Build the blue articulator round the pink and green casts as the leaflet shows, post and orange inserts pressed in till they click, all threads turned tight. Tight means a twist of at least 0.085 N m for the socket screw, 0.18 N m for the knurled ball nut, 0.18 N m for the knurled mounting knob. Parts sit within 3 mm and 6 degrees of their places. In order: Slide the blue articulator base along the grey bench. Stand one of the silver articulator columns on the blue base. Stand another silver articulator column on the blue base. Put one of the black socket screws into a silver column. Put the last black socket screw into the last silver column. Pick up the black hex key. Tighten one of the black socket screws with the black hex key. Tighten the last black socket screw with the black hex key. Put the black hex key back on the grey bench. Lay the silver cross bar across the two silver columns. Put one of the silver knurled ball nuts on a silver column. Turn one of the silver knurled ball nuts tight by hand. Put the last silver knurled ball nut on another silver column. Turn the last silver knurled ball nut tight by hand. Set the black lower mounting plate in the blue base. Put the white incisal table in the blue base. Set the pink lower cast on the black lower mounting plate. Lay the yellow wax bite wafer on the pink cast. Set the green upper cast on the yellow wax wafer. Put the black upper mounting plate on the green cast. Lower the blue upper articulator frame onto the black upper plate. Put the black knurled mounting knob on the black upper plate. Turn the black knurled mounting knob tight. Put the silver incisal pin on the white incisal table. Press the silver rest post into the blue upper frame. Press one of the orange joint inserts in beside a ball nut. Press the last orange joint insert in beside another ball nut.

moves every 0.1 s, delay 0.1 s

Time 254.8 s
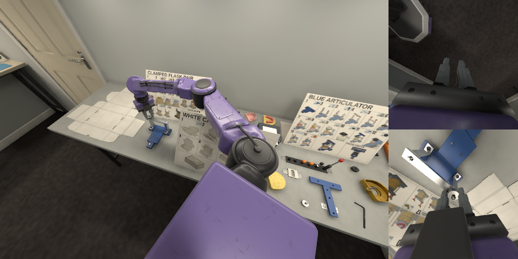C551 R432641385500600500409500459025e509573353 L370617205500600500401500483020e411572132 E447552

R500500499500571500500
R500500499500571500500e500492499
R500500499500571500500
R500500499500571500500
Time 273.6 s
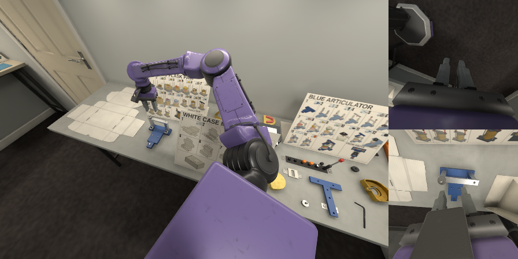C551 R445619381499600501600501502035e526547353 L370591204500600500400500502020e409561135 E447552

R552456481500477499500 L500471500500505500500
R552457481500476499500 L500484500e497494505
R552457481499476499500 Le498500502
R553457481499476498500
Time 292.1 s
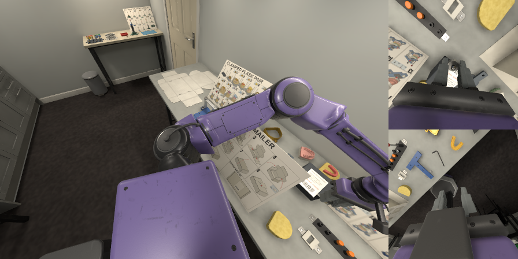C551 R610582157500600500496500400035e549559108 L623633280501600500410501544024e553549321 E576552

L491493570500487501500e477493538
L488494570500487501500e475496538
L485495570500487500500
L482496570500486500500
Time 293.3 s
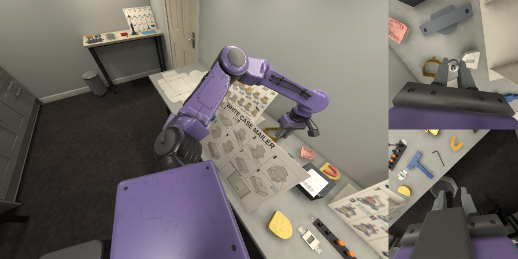C551 R610582157500600500496500400035e549558108 L603629349501600500400501498024e521548354 E576552

L461500560500487501500e461508520
L459500559501487501500e461510518
L457500557501487500500
L455500556501488500500
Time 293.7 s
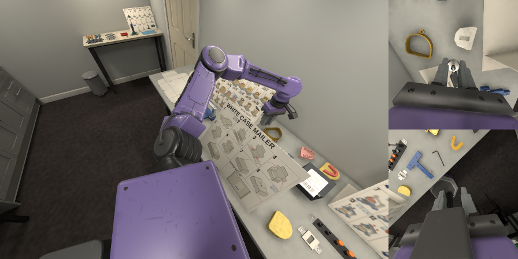C551 R610582157500600500496500400035e549558108 L590629369500600499402500483024e507551360 E576552

L452501553500488500500
L450501551500489501500
L447501549500489501500e454527509
L445502547500489501500
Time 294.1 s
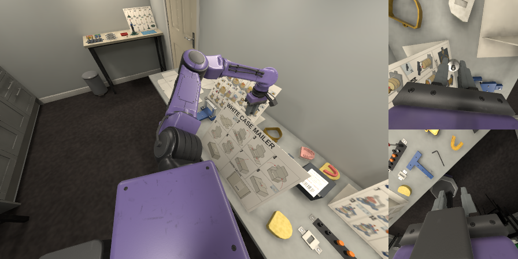C551 R610582157500600500496500400035e549558108 L573629387501600499405501469024e493557364 E576552

L442503543500490501500
L441504538501491501500
L438505532501492501500e455564493
L437506527501492501500e460563487
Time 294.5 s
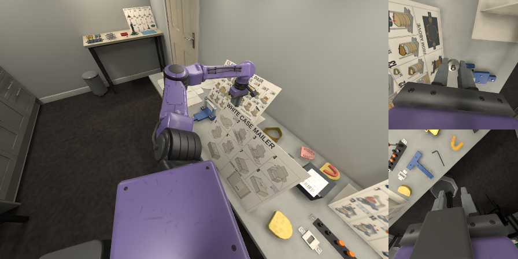C551 R610582157500600500496500400035e549558108 L554630401501600499409501458024e476576364 E576552

L439508521501493501500e466552484
L447510514500494501500e472541483
L463514507e482528487
L480515503
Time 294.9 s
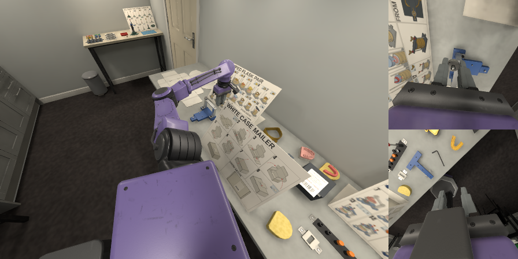C551 R610582157500600500496500400035e550558108 L535634407501600499413501451024e466592359 E576552

L493511502501499501500
L499506501
hold
hold
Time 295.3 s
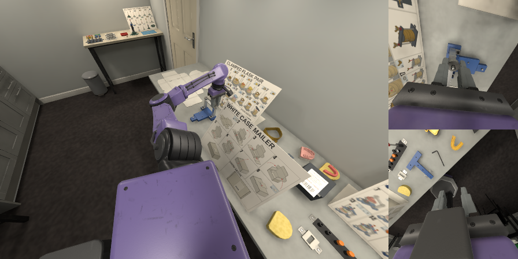C551 R610582157500600500496500400035e549558108 L532637408500600500413500450024e465593358 E576552

hold
L500501500
L501503501
L501505502
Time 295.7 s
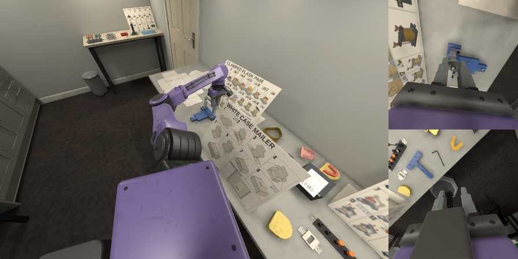C551 R610582157501600500496500400035e549558108 L532637408500600500413500450024e465594358 E576552

L501506503
L501506502
L500507501
L500505500
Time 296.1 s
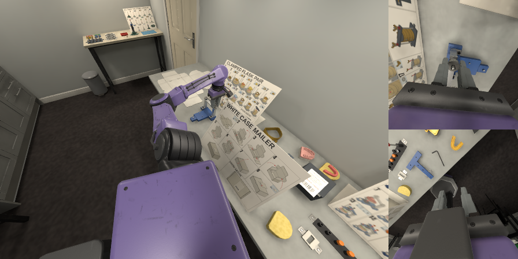C551 R610582157501600500496500400035e549558108 L532640409500600500413500450024e465593358 E576552

hold
hold
hold
L500501500500511500500
L499501500500524500500e502504500
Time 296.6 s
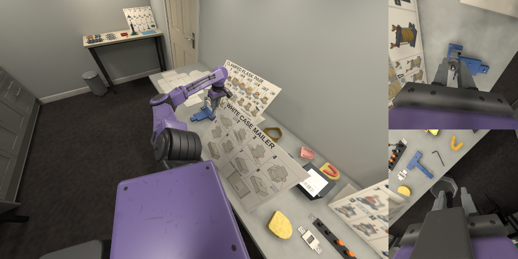C551 R610582157500600500496500400035e549558109 L532640409500600500413500450024e465594358 E576552

L499501500500543500500e500500500
L499501499500557500500
L499501499500566500500
L499501499500570500500
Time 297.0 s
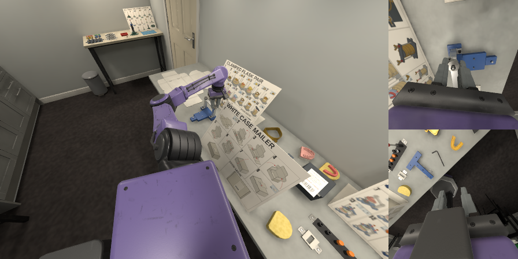C551 R610582157500600500496500400035e549558109 L532640409500600500401500488024e465594358 E576552

L499501499500571500500
L499501499500571500500
L499501499500571500500e499497501
L498501499500571501500
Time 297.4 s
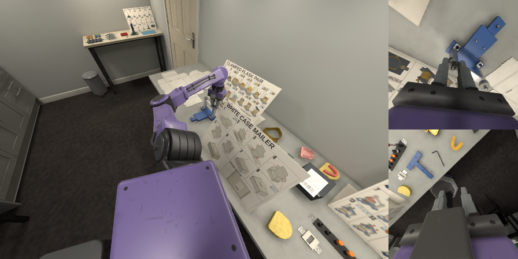C551 R610582157500600500496500400035e549559108 L532640409501600500430500571024e465595358 E576552

L498501499500571501500
L498501500500571501500
L498501500500571500500
L498501500500571500500e500500500
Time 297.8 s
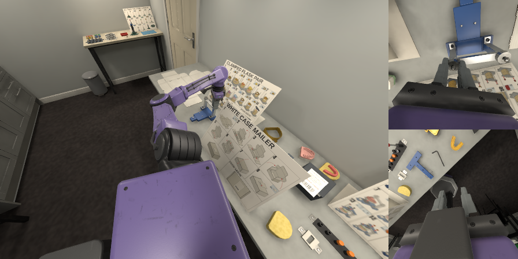C551 R610582157500600500496500400035e549558108 L532640409500600500505500600024e465594358 E576552

L498501500500571500500
L498501500501571500500
L498501500501571500500e499500500
L498501501501571500500
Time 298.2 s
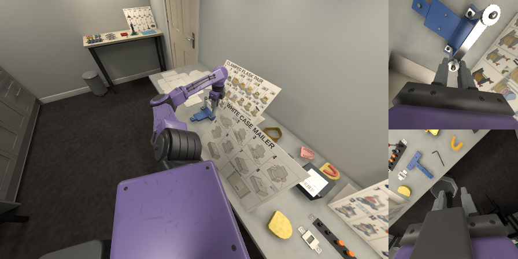C551 R610582157500600500496500400035e549558109 L532640409500600500577500564024e465594358 E576552

L498501501500571500500
L498501501500571500500e500500500
L498501501500571500500
L498501501500571500500
